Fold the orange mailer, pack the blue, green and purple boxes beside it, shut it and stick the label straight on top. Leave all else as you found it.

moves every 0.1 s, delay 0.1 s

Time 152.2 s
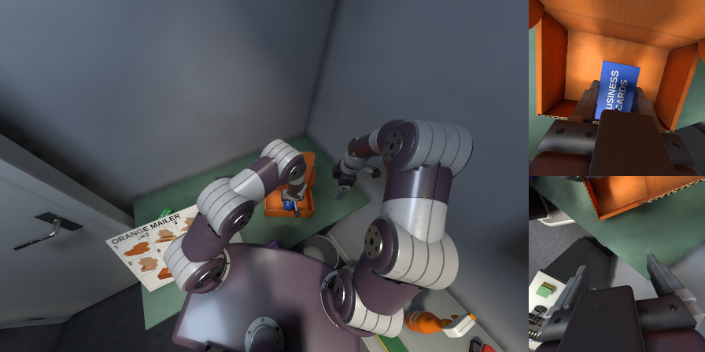C555 R578654348500600499517501599093e566548300 L533698355500595531600501497055e512579318 E512554

L498524499
L499517499
L499513499
L499510499
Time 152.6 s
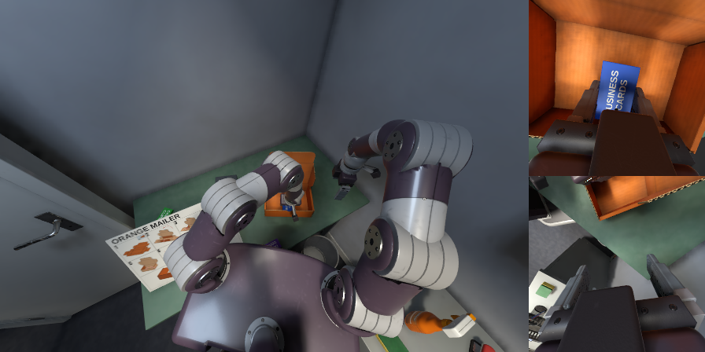C555 R578654348500600499517501599093e566548300 L532709355501595531600501496055e513590319 E512554

L499507499
L499504499500500500510
L499501500500500500507
hold
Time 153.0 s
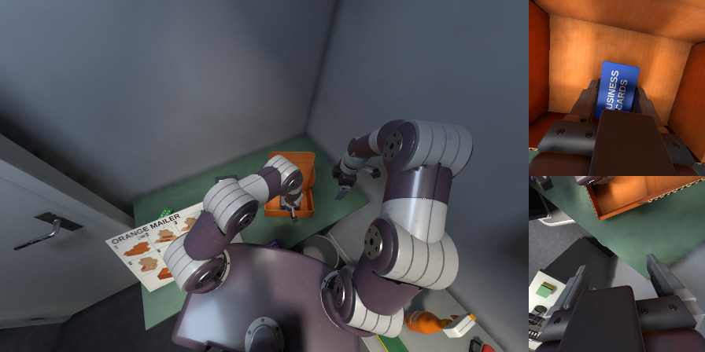C555 R578654348500600499517501599093e566548300 L532712355501595531600501496064e513592319 E512554

hold
hold
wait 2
L499482499
L499464499
